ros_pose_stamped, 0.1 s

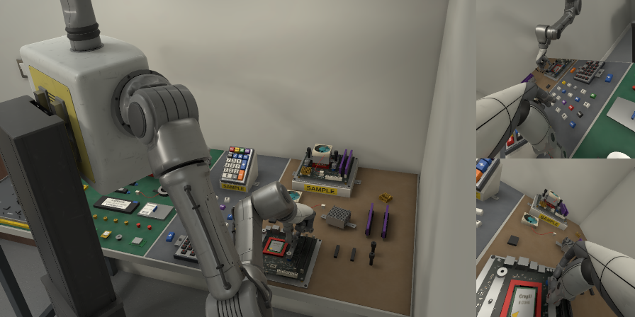R 416 -247 38, 2 0 -100, 100 6 2, 0, tips 18 40 122, 20 62 122, 7 48 68, -11 46 60. L 378 193 133, 0 0 -100, -14 99 0, 104, tips 9 10 133, 25 -112 135, 7 -113 135, -11 -113 131. Base. Camera -307 -903 880, 54 67 -51, 75 -66 -7
right_pose: {position: {x: 0.4163, y: -0.2473, z: 0.0381}, orientation: {x: 0.687, y: 0.726, z: 0.008, w: 0.005}}
right_gripper: {position: 0.0000}
right_thumb: {thumb_x: 0.0179, thumb_y: 0.0399, thumb_z: 0.1221}
right_index: {index_x: 0.0195, index_y: 0.0619, index_z: 0.1225}
right_middle: {middle_x: 0.0073, middle_y: 0.0483, middle_z: 0.0675}
right_ring: {ring_x: -0.0107, ring_y: 0.0462, ring_z: 0.0603}
left_pose: {position: {x: 0.3780, y: 0.1927, z: 0.1329}, orientation: {x: -0.070, y: 0.998, z: -0.002, w: 0.001}}
left_gripper: {position: 0.1037}
left_thumb: {thumb_x: 0.0088, thumb_y: 0.0099, thumb_z: 0.1331}
left_index: {index_x: 0.0249, index_y: -0.1125, index_z: 0.1348}
left_middle: {middle_x: 0.0065, middle_y: -0.1126, middle_z: 0.1353}
left_ring: {ring_x: -0.0113, ring_y: -0.1132, ring_z: 0.1313}
base: {forward: 0.0000, left: 0.0000, turn_left: 0.000}

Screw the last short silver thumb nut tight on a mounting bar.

right_pose: {position: {x: 0.4149, y: -0.2457, z: 0.0364}, orientation: {x: 0.689, y: 0.725, z: 0.007, w: 0.006}}
right_gripper: {position: 0.0004}
right_thumb: {thumb_x: 0.0219, thumb_y: 0.0710, thumb_z: 0.1041}
right_index: {index_x: 0.0259, index_y: 0.0329, index_z: 0.1024}
right_middle: {middle_x: 0.0073, middle_y: 0.0483, middle_z: 0.0679}
right_ring: {ring_x: -0.0107, ring_y: 0.0454, ring_z: 0.0609}
left_pose: {position: {x: 0.3784, y: 0.1918, z: 0.1330}, orientation: {x: -0.070, y: 0.998, z: -0.002, w: 0.001}}
base: {forward: -0.0001, left: 0.0000, turn_left: 0.000}
